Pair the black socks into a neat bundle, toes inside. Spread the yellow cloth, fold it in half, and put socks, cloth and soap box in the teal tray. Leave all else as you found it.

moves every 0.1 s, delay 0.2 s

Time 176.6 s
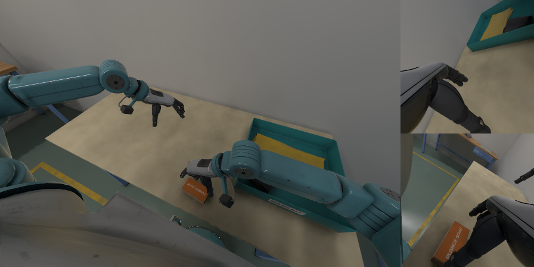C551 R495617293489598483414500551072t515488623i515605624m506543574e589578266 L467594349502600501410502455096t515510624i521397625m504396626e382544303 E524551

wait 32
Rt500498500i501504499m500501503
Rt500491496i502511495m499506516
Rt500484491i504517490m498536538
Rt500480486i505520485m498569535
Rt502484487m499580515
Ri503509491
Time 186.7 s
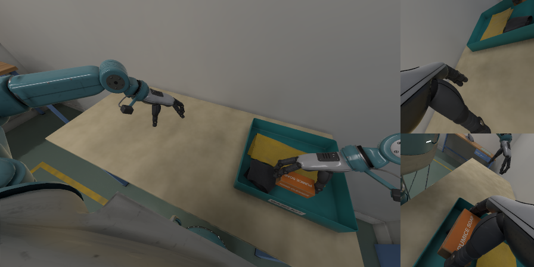C551 R578606291490598482411499545095t515491624i521602625m504599625e626559224 L467594349502600501410502455096t515510624i521397625m504396626e382544303 E524551

R533512490500499500500t499515503m501491500
R525512492
R514508495
R505504498
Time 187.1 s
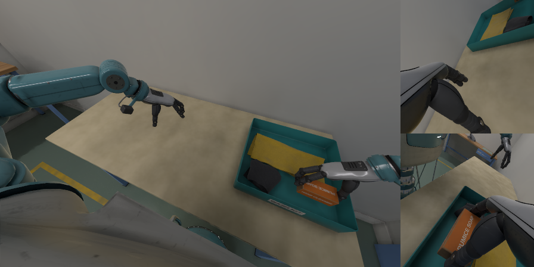C551 R593611287490598482410499544095t515491624i521602625m505599625e627559218 L467594349502600501410502455096t515510624i521397625m504396626e382544303 E524551

hold
hold
R500499500
hold
R500503500
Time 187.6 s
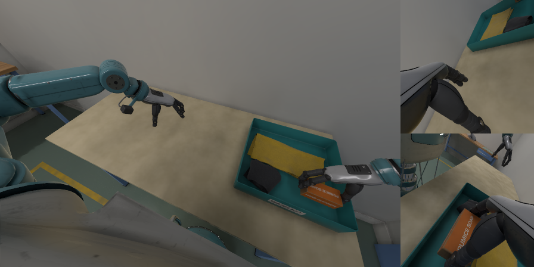C551 R594612286491598482410500544095t514490624i521602625m505599625e627559217 L467594349502600501410502455096t515510624i521397625m504396626e382544303 E524551

R500513500
R500522500
R500526500
R500526500
R500525500e497507504
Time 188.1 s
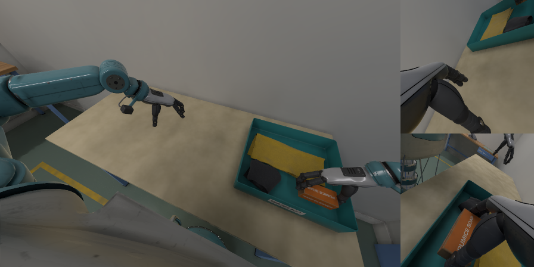C551 R594619286491598481410500544095t514490624i521602625m505599625e626562218 L467594349502600501410502455096t515510624i521397625m504396626e382544303 E524551

R500523501e498505504
R500518500
R499512500t501509502i500496501m500495500
R499505500t500502500i500499500m500499500
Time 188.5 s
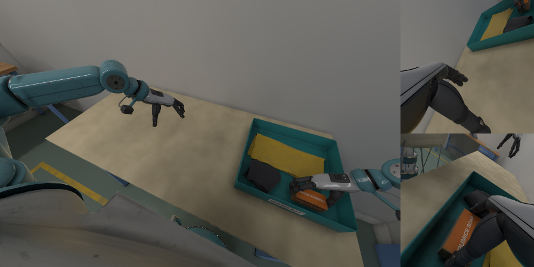C551 R594629286490598481410500544095t514490624i521602625m505599625e625565219 L467594349502600501410502455096t515510624i521397625m504396626e382544303 E524551

Rt499499500i500501500m500501500
Rt499499500i500502500m500502500
Rt499499500i500502500m500503500
Rt500499500i500501500m500503500
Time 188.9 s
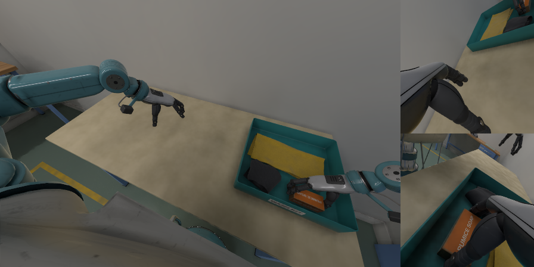C551 R594631286491598482410500544096t515488623i521603625m505600625e624565220 L467594349502600501410502455096t515510624i521397625m504396626e382544303 E524551

Rt500495498i500505498m500509499
Rt500490494i500513493m500512495
Rt500490494i500514492
Rt500493494i500508495
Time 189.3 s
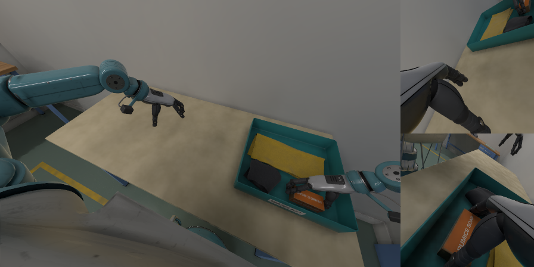C551 R594631286491598482410500544096t515483621i522608623m505606625e624566220 L467594349502600501410502455096t515510624i521397625m504396626e382544303 E524551

Rt500500499i500503498
Rt500503502i500501499
Rt500504502
Rt502502501i500503498
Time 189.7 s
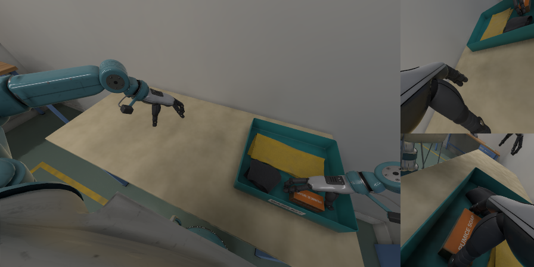C551 R594631286491598482410500544096t515476617i521614621m505614621e624566220 L467594349502600501410502455096t515510624i521397625m504396626e382544303 E524551

Rt501502500
hold
Rt499501500
hold
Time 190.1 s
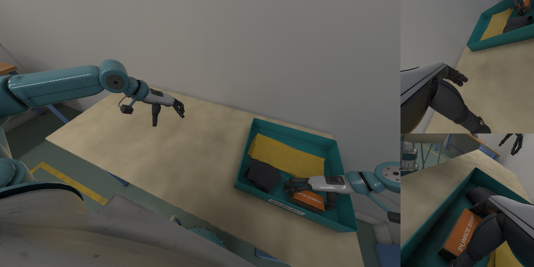C551 R594631286491598482410500544096t515480618i521613621m505614620e624566220 L467594349502600501410502455096t515510624i521397625m504396626e382544303 E524551

hold
R500486500
R501470500
R501458500
R502452499
R508450498
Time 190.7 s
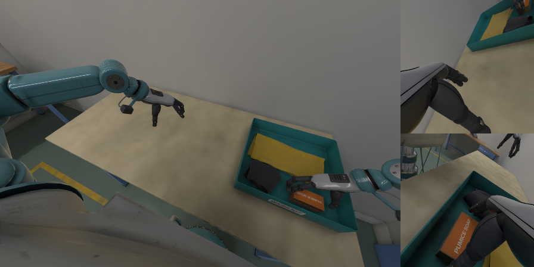C551 R594623286491598482410500544096t515480619i521613621m505614620e626562218 L467594349502600501410502455096t515510624i521397625m504396626e382544303 E524551

R517453497
R529462496
R538471494
R541481493e502489499
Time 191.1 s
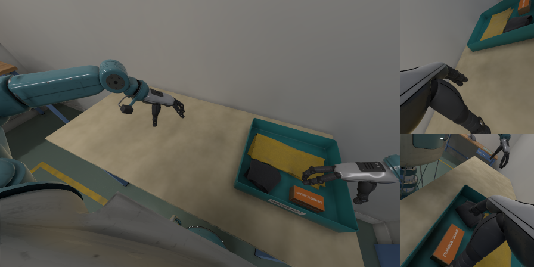C551 R599602285491598482410500544096t515480619i521613621m505614620e628555216 L467594349502600501410502455096t515510624i521397625m504396626e382544303 E524551

R539488494e501491501
R533492495
R525494496
R514497498
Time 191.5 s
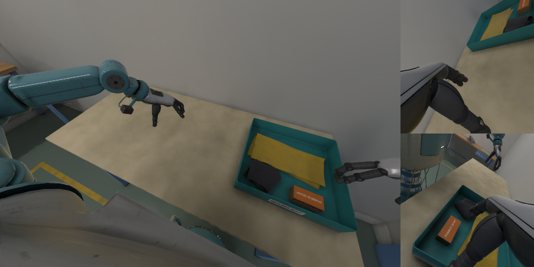C551 R616595283490598482410499544096t515480619i521613621m505614620e628551216 L467595349502600501410502455096t515510624i521397625m504396626e382544303 E524551

hold
hold
hold
hold
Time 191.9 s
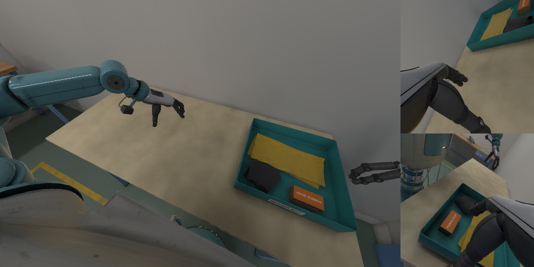C551 R621594282490598482410499544096t515480619i521613621m505614620e628551217 L467595349502600501410502455096t515510624i521397625m504396626e382544303 E524551

hold
hold
hold
hold
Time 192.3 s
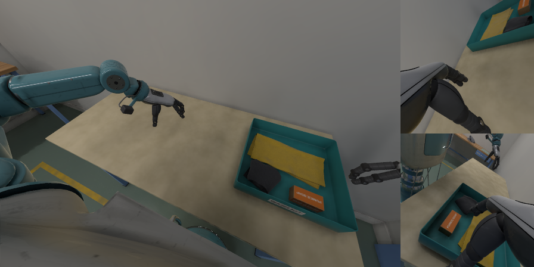C551 R621594282491598482410500544096t515480619i521613621m505614620e628551217 L467595349502600501410502455096t515510624i521397625m504396626e382544303 E524551

hold
hold
hold
hold
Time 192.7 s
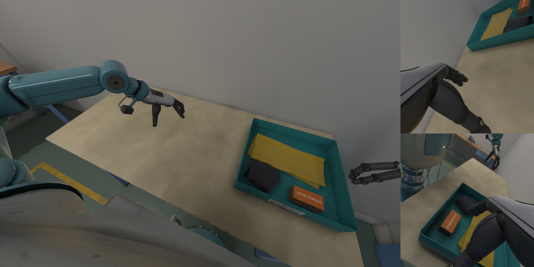C551 R621594282491598482410500544096t515480619i521613621m505614620e628551217 L467595349502600501410502455096t515510624i521397625m504396626e382544303 E524551

done
